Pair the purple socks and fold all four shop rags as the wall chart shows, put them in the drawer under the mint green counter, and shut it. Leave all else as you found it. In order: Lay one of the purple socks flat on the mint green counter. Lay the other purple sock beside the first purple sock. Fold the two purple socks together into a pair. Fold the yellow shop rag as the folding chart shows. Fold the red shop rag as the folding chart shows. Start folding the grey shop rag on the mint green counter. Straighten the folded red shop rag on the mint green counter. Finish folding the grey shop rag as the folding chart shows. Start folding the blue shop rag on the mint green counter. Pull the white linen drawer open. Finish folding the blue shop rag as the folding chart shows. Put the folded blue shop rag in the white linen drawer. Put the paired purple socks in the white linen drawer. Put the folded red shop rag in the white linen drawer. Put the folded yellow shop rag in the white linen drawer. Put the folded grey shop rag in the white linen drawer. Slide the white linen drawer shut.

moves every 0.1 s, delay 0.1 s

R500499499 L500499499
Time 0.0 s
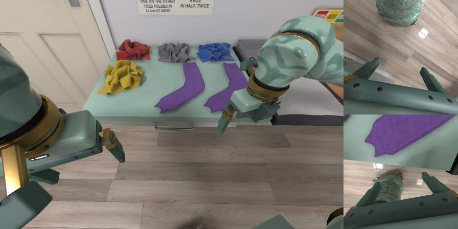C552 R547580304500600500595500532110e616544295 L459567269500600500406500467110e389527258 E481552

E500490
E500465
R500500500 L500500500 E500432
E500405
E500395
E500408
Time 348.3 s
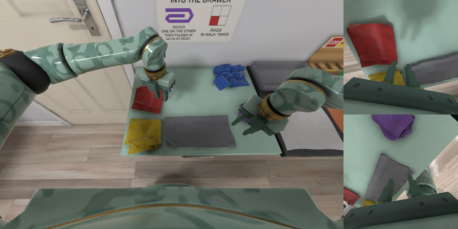C560 R558607297483598504571515431038e629533265 L487610331506600498592493462025e417551304 E500560

L497507512501485503500
L496508511501487503500
L496508510500489502500
L497508509500492502500
L497510508501495501500
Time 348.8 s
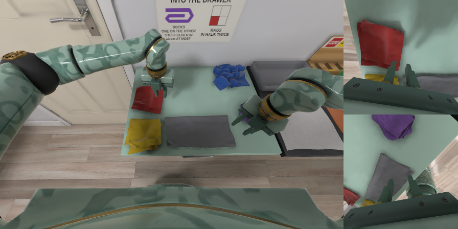C560 R558607297483598504571515431038e630533265 L485614337501600499599499487025e421552304 E500560

L497515506
L498519505
L499514502500500500500
hold
hold
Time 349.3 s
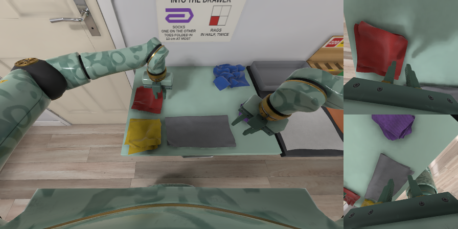C560 R558607297483598504571515431038e630533265 L484622340500600500600500491025e423556304 E500560

hold
L499503500500500503500
L499508500500500507500
L499512500500500509500
L499513499500500508500
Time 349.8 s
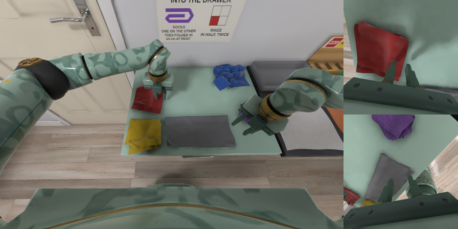C560 R558607297483598504571515431038e630533265 L484623341495600500599505491025e425556304 E500560

L499511499
L500508500
L500505500
hold
hold
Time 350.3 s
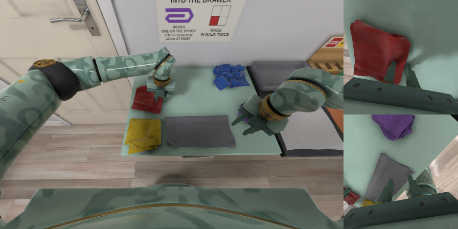C560 R558607297483598504571515431038e630533265 L483629341488599500599512491025e429557305 E500560

L500501499
L500502499
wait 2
L499502499500500501496
L498502499500500501491
L497502500
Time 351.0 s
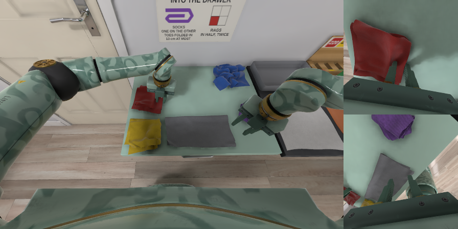C560 R558607298483598504571515431038e629533265 L483629341488599500599512491016e429557305 E500560

L496502500500500500493
L495502500
L495502500499500500497
L495502500
L495502500500499500495
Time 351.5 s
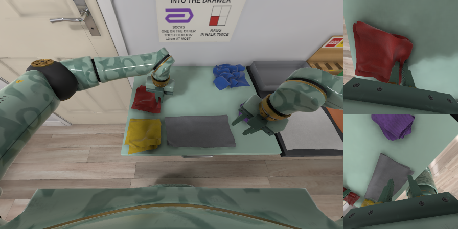C560 R558607298483598504571515431038e629533265 L482629341488599500599512491009e428557305 E500560

L495502500500500500495
L496503499500500500500
hold
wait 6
L501500500
L504498500500499500500
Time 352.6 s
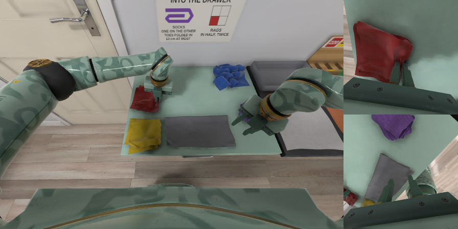C560 R558607298483598504571515431038e629533265 L481629341488599500599512491008e427557304 E500560

L509495500
L513494501500499500500
L517495501500498499500
L522498501
L529499501501498498500
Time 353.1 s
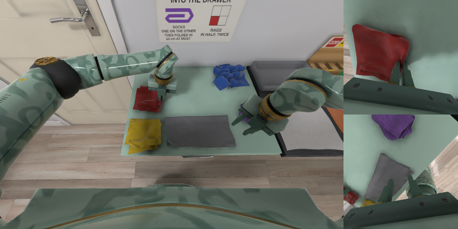C560 R558607297483598504571515431038e629533265 L486627341488599500599512493007e432556305 E500560

L536500501502498498500e531506498
L541500501502498497500
L542500500502498497500
L541499500502499497500
L539499500502499497500
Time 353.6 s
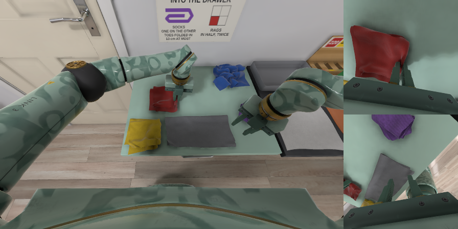C560 R558607297483598504571515431038e629533265 L504627342492600502600508497007e448558304 E500560

L533499500
L526500500501499499500
L518500500
L512501500501500499504
L507500500
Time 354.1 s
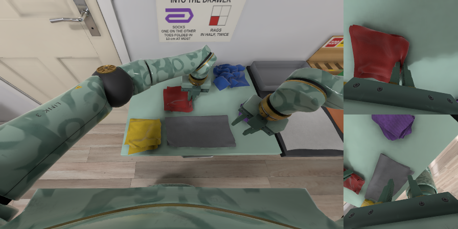C560 R558607297483598504571515431038e629533265 L520627343494600503600506498007e465557300 E500560

L505500500500500500511
L504499500500500500500
L504497499500500500503
L505489498500500498500
L507480496499500497503
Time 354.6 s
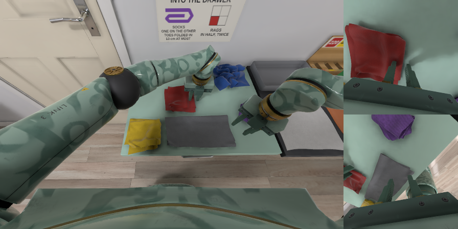C560 R558607297483598504571515431038e629533265 L523627343495600503600505498025e469557299 E500560

L507475495499500496500
L506477495499500497500
L503485497499500498500
hold
hold
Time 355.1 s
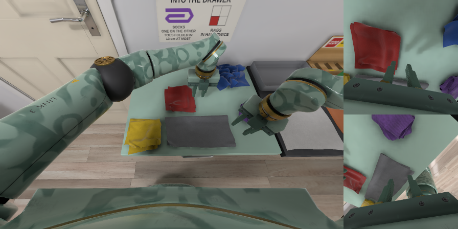C560 R558607298483598504571515431038e630533265 L526617341500600502600500498028e465553301 E500560

hold
hold
R498500499501499500500 L500500498
R495501498501497499500 L499500495499499500503
R491503497501494497500 L498500491498499500500
R488505496501491496500 L498500487496498500500
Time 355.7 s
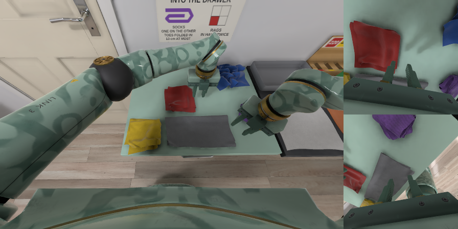C560 R557607297483598505572516432038e629533266 L526617340500600501600500499031e465553301 E500560

R485506495502488496500e486495524 L498500484495498500500
R483507494502487495500e483495528 L499500481495497500500
R481507494502486495500 L498501479495497500500
R479509493501484494500 L497501478494497500504
R478509493501483494500 L498501478494497500500
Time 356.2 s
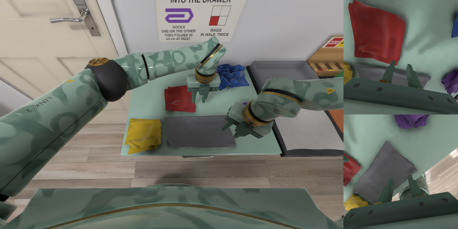C560 R549611295491599505585511449038e621531279 L525617332500600494600500503031e461555302 E500560

R478509493501483495500 L498501478494497501500e494509499
R479509493501484496500 L498502479495498501500
R480509494501485496500 L498502481496498501503
R481508494500486497500 L499502484497499500500
R483507494500487498500 L499502487498499500500
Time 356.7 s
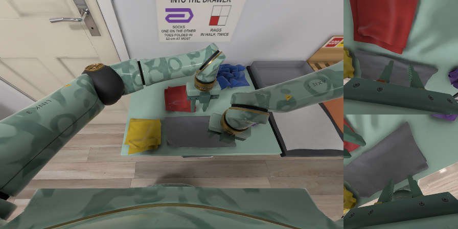C560 R538616291499600505597503476038e605532295 L525618321500599485600501508038e457558302 E500560

R485507494501489499500 L500504490
R486508495502489499500 L500507492
R487507495503490499500 L500510493
R487507495503491500500 L500511493
R490505496503493500500 L500510495
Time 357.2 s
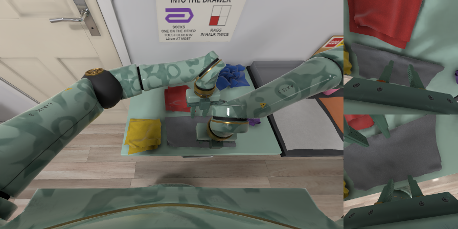C560 R531620289501600508600500497038e593534302 L524621316500599483600501509038e456561302 E500560

R493503497502495500500 L500507497
L500504498
R499501499
hold
hold
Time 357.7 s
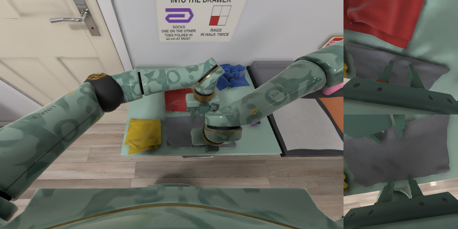C560 R527622288500599510600499505038e588536304 L525625314500599483600501509038e456563301 E500560

L500502498
L500505497
L500507496
L500508496
L500507497
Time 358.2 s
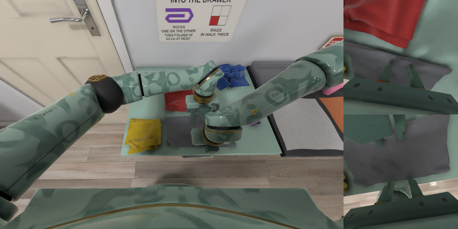C560 R527622288500599510600500505038e588536304 L525627313500599483600501509038e456565300 E500560

L500505498
L500502501
L499501502
L499501505
L499502508
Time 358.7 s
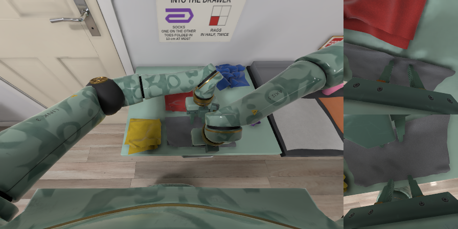C560 R528622288500599510600500505038e588536304 L525628313500599483600501509038e456566300 E500560

L499501509
L499501508
L500502507
L500501505
hold
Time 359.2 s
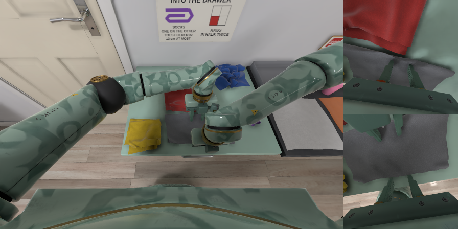C560 R528622288500599510600500505038e588536304 L524628317500599483600501508038e457565300 E500560

hold
hold
R499500503500499500500 L499501501497500500500
R499502506 L500501500493500500500
R499503509500498500500 L500500500490500500500
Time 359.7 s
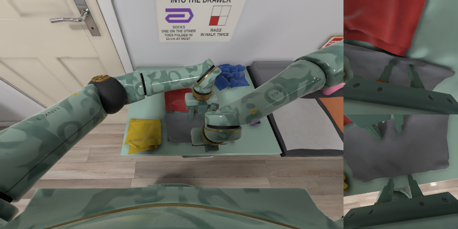C560 R527622289500599510600500505038e588536304 L524628318500598480600501508038e458564300 E500560

R500505511500498499500 L500500500488500500500
R499505511500498499500 L500501500489500500500
R499506508 L500501500491500500500
R500506505
R500506503
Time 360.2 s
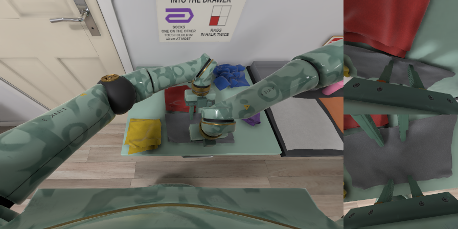C560 R527625293501599510600499508038e588536304 L524628318501593463600502508038e465562299 E500560

R500505501 L500501500500500500500
R500505501
R500503502
R500503504
R500503508501500500500
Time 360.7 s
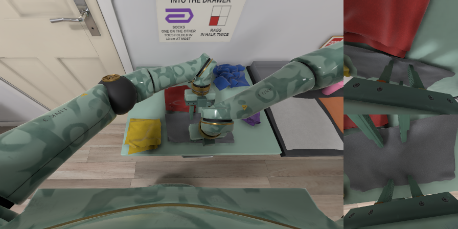C560 R527626294500599510600499508038e588537304 L524628318501593463600502508038e465562299 E500560

R500502509
R500503509
R500503509
R501503508
R501502506
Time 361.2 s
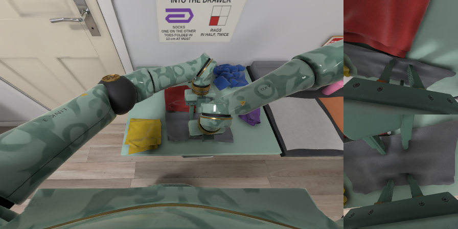C560 R526626298500599510600499508038e588537304 L524628318501593463600502508038e465562299 E500560

R501499501
R501496497
R501493495
R500491495
R500494497
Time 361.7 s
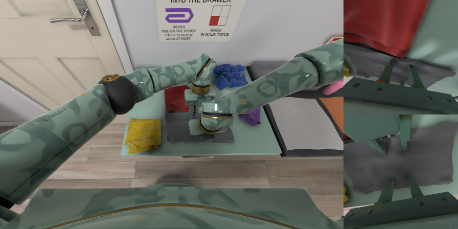C560 R527624298500599511600499508038e588536304 L524628318501593463600502508038e465562298 E500560

hold
hold
R500501494497502500500 L499501500499500500500
R500502488494504500500 L499501500497500500500
R500503485493505500500 L500501500496500500500
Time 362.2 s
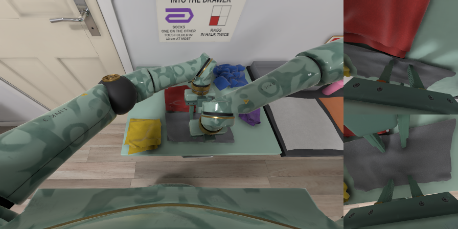C560 R527624296500600508600499507038e589535304 L524628318501592462600502508038e465562298 E500560

R500504486493504500500 L500501499497500500500
R500505491494503500500
R500505496
R500505498
R500504499499500500500
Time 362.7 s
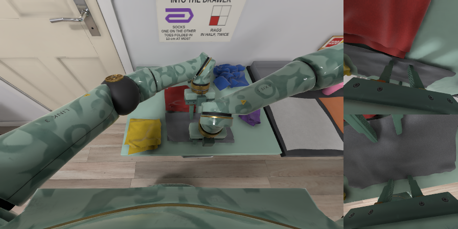C560 R527626291501600499600499501038e589538303 L524628318501591458600502508038e467562298 E500560

R500502501
R500502502
R500502505
R501502508 L500501500499500501500
R501502509
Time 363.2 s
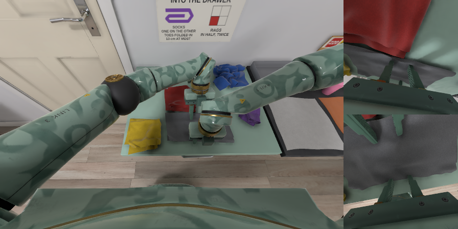C560 R527626292500600498600500501038e589539304 L524628318501591458600502508038e467562298 E500560

R501502508
R500502507
R500502505
R500502503
hold
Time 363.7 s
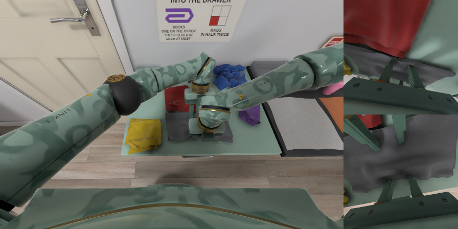C560 R527626295500600498600500501038e590538303 L524628318501591458600503508038e469561297 E500560

hold
R501502501
hold
R501499500
R501496499501500500500
R500494498
R500493498502500500500 L499501499501500500500
R500495500502499500500 L499498500503500500500
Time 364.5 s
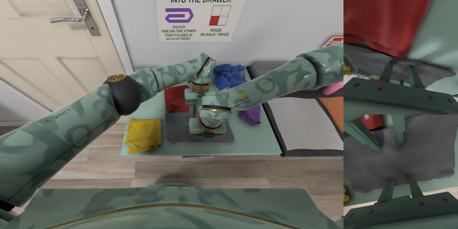C560 R527625295500600499600500501038e590537303 L524628318501591458600503508038e469561297 E500560

R500498501502498500500 L499495501506499500500
R500499501503497500500 L500496502509499500500
R500500500503497500500 L500498503511500500500
R500501501503498500500 L500500505512500501500
R500501501503499500500 L499500506512500501500
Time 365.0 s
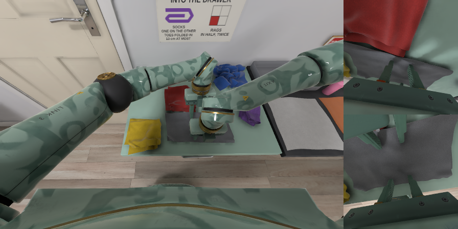C560 R527624295500600503600500505038e590536303 L524627319501595469600502508038e462562300 E500560

R500501501502499500500 L500500505510500500500
R500502500502499500500 L499501504508500500500
R500504500 L500503502
R501506499 L500505500
R500506500 L500505499
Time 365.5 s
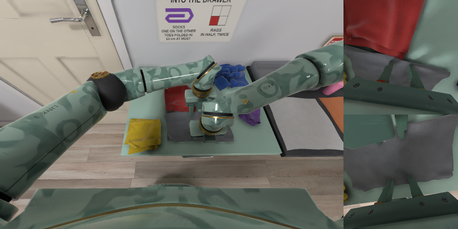C560 R527625296500600507600500507038e589536304 L524627321500599484600501509038e459562301 E500560

R500505500 L500505499
hold
R500504500
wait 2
R500504500500500499490 L499503500500500500490
R500504500500500499490 L499503500500500500490
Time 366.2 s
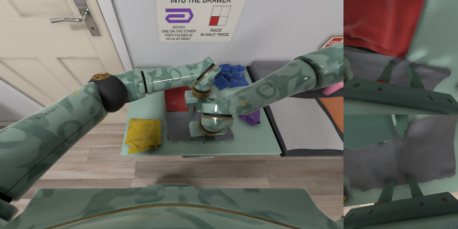C560 R527626296500600507600500507038e589537304 L524628321500599485600501509038e459563301 E500560

R500504500500500500494
R501504500500500500504 L500503500500500500503
R501504500500500500494 L500503500500500500495
R500504500500500499490 L499503500499500500490
hold
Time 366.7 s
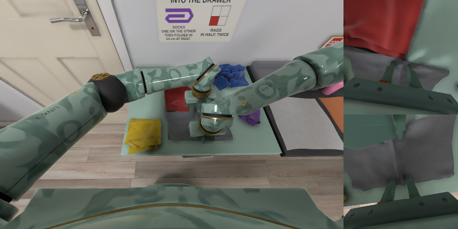C560 R527626296500600507600500507024e589537304 L524628321501599485600500508024e458563301 E500560

R501504500500500500503 L500503500500500501504
R501504500500500500495 L500503500500500501496
hold
hold
hold
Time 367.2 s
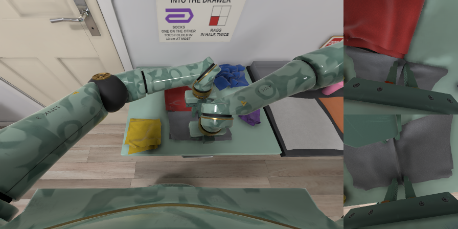C560 R527626296500600508600500507018e589537304 L524628321500599485600501508018e459563301 E500560

R501504500499500500492 L499503499500500500492
hold
hold
hold
R501504500500500499497 L499503500499500501497
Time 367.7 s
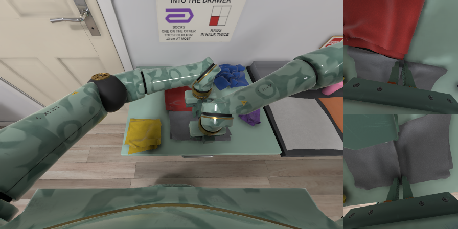C560 R527626296500600507600500507010e589537304 L524628321501599485600501508011e459563301 E500560

hold
hold
L499503500500500500500
hold
hold
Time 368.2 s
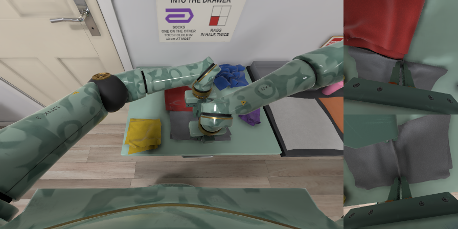C560 R527626296500600507600499507006e589537304 L524628321500599485600501508008e459563301 E500560

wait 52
R501501498501499500500 L500500498500499500500
R501497496501498500500 L500496496500498501500
R500491495501497500495 L500490495500498501500
R499484495501497500500 L500485495500498501495
R498478497501498500500 L499480497
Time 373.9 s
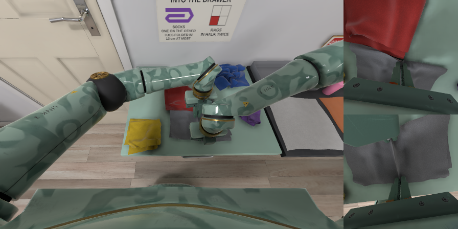C560 R527625294500600508600499510002e589536303 L524627320500599485599501510005e458562301 E500560

R499475499 L499476499e498490504
R499470501500501501500 L500470500499501501500e499486504
R498466502500502502500 L500465500500502501500
R497465501500502502500 L500463500500503502500
R496465503499502502500 L498464502500503502500
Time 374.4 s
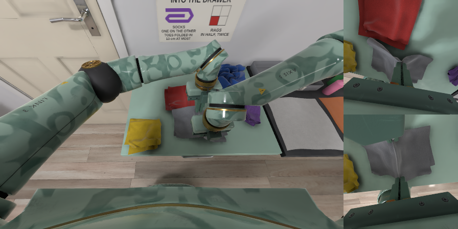C560 R526611294498600509599501510002e591526302 L524613320499599485599502511003e456555303 E500560

R493462508499502504500 L496462507499503504500
R489461513500503505500 L492461513499503505500
R485460519500503507500 L488460519500503507500
R482462522500502508500 L484462521500504507500
R484470520499502508500 L486469519499503507500
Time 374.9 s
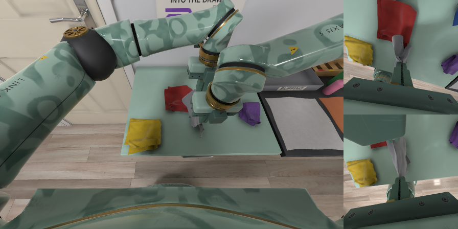C560 R522591299491599509599509506002e596516298 L521593325491598485599510505003e459539305 E500560

R487478516500502506500 L489478515500502505500
R493489509500501503500 L495489507500501503500
L498496502
hold
hold
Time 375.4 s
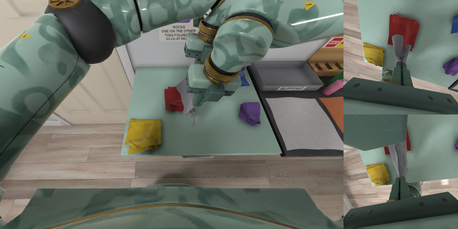C560 R517581306483598508599517504002e596513297 L516583331483597484598517502003e463530304 E500560

R500500499
hold
L499500499
R500500499
hold
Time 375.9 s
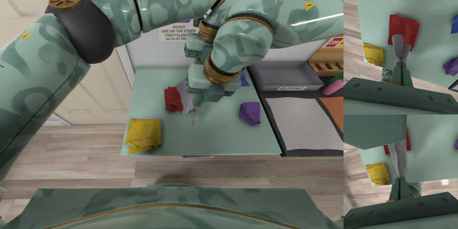C560 R517581306483598509599517504002e596513297 L516583331483597484598517502003e462530304 E500560

hold
hold
hold
hold
hold
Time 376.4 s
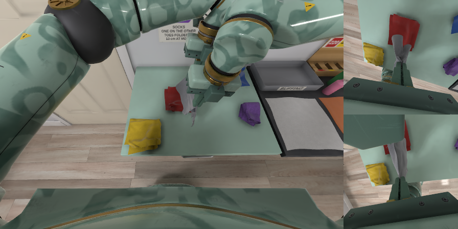C560 R517581306483598508599517504002e596514297 L516583331483597484598517502003e462530304 E500560

hold
hold
R494500501500500501500 L494500502501501501500
R486499504501500503500 L487499504501501503500
R476498508501501505500 L477498508501501505500
R467497510501501507500 L468497510501501506500
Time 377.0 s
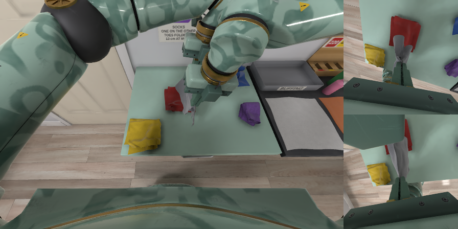C560 R514581306481598509598518504002e595514298 L514583332482597485598519501003e461529305 E500560

R459497513502501508500 L460497513501502507500
R453498515502501509500 L455497515501502508500
R450497516502501509500 L452497516502502509500
R450497516502501509500 L451497516502502509500e475493503
R451497515502501509500 L452497515501502509500
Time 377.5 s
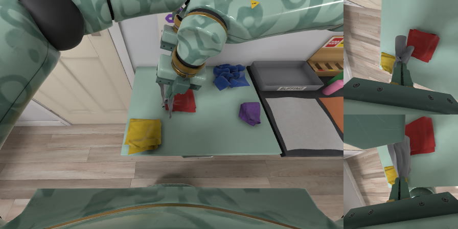C560 R493580313469595511595531503002e581518304 L493582339469594488595531499003e449524307 E500560

R453498514502501509500 L455499514500501508500
R456499513501500508500 L457499513500501507500
R457500512501500507500 L458500512500500506500
R456502512501500506500 L457502512500500506500
R454503512501499506500 L456503512500500506500
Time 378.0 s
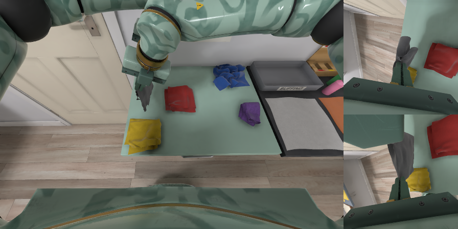C560 R469580321457590512590543502002e564524309 L469582346457590489590543497003e437522307 E500560

R455503512501499507500 L455503513501501506500
R457504511501500507500 L457504512501501506500
R461505510501500506500 L461505510500500505500
R466506508501500504500 L467506508500500504500
R474507506501500503500 L474508506500500503500
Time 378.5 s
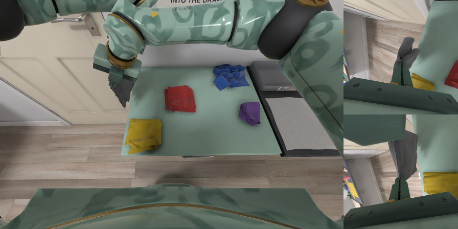C560 R447582326449585512586552503002e546531308 L447584353449585489586551497003e427521306 E500560

R482509504 L483509504
R490515502501500502500 L490515502
R496523500 L496522500501500501500
R498531499 L498532500e499524503
R499536499 L499536500e500528502
